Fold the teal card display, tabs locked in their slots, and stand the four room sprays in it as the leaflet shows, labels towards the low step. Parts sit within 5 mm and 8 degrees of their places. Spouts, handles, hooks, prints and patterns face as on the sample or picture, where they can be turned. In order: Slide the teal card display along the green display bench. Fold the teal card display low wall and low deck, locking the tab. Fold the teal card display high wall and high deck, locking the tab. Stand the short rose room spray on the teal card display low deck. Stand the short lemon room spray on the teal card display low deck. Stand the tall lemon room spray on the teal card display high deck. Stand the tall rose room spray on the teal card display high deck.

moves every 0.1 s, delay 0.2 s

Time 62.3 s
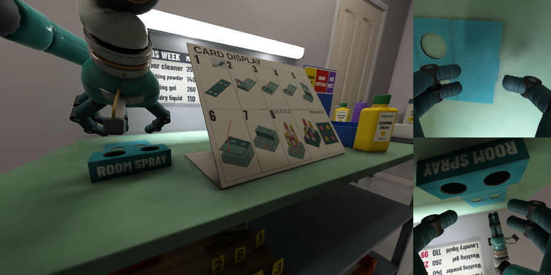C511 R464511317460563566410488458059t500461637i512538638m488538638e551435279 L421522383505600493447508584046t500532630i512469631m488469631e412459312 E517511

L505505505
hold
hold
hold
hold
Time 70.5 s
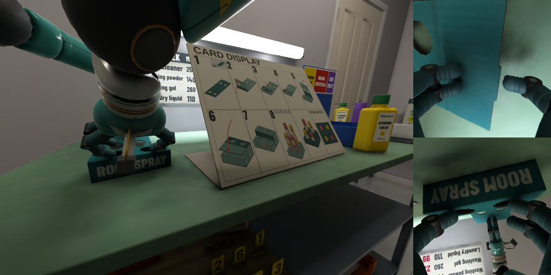C511 R465520317460561568410488457058t500462637i512538638m488538638e550442282 L424526384504600493447507584046t500532629i512469631m488469630e413462313 E517511

L504501494510500506500
L504501491511500507500
L505503491511500507500
L505506492511500507500
L505508492511501507500t500498500m500499501
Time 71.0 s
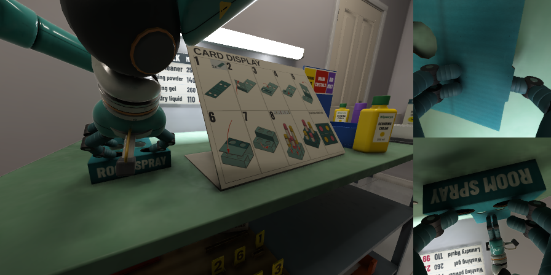C511 R465520317460561568410488457058t500462637i512538638m488538638e550443282 L425527381493599510447488584047t500533630i512470630m488470630e402455307 E517511

L505510492511501507500
Rt500495501 L505510493510500506500m500498502
L506512492507500504500t500496499i500498502m500497502
L507513489503500503500
L508511487500500501500t500492499i500497502
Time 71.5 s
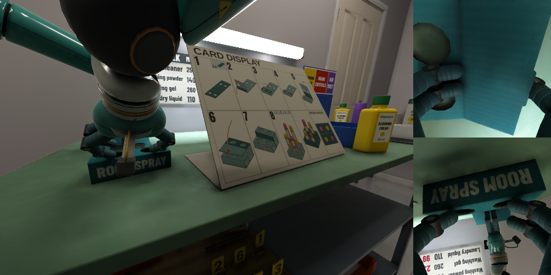C511 R465521317460561568410488457058t500462636i512537638m488538638e550443282 L428529377483595528450467580050t500537630i512470630m488470630e397453302 E517511

Rt500496502 L508506487t500491498i500499500
L508506487
L508505487498500500500t500495499
L509505486i500496501
L510506485497500499500m500497501
